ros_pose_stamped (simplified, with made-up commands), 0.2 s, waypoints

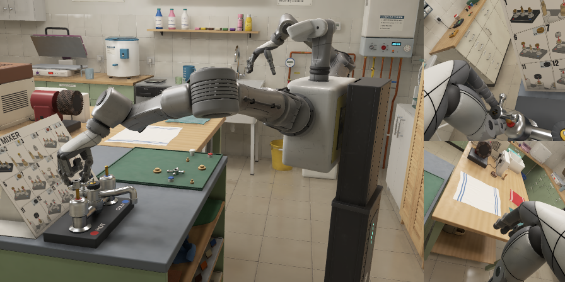R 445 -400 1238, 0 0 -100, 100 0 0, 104, tips 9 -10 133, 25 112 135, 7 113 135, -11 113 131. L 500 656 1035, 0 0 -100, -49 -87 0, 9, tips 16 -33 134, 17 -68 135, 7 -49 68, -12 -46 60. Base. Camera -352 1361 1464, 49 -82 -28, -86 -52 2
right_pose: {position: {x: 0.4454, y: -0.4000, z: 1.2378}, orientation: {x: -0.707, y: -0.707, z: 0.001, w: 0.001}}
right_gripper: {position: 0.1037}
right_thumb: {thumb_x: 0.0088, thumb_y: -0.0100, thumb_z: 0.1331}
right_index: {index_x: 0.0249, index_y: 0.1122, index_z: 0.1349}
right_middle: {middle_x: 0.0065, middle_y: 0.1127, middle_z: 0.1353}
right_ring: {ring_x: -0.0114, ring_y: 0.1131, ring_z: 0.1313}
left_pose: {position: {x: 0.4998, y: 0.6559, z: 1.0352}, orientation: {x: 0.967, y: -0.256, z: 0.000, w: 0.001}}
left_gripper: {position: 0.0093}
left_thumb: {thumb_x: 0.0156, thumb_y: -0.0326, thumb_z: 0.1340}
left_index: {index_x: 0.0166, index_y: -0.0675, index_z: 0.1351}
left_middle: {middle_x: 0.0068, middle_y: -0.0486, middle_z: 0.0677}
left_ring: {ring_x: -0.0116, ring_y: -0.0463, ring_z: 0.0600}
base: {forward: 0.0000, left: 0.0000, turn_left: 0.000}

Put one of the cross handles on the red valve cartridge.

right_pose: {position: {x: 0.4453, y: -0.4002, z: 1.2377}, orientation: {x: -0.707, y: -0.707, z: 0.000, w: 0.001}}
left_pose: {position: {x: 0.4994, y: 0.6558, z: 1.0311}, orientation: {x: 0.967, y: -0.257, z: 0.001, w: 0.002}}
left_gripper: {position: 0.0000}
left_thumb: {thumb_x: 0.0156, thumb_y: -0.0435, thumb_z: 0.1317}
left_index: {index_x: 0.0184, index_y: -0.0569, index_z: 0.1320}
left_middle: {middle_x: 0.0068, middle_y: -0.0481, middle_z: 0.0682}
left_ring: {ring_x: -0.0116, ring_y: -0.0464, ring_z: 0.0599}
base: {forward: 0.0000, left: 0.0001, turn_left: 0.000}
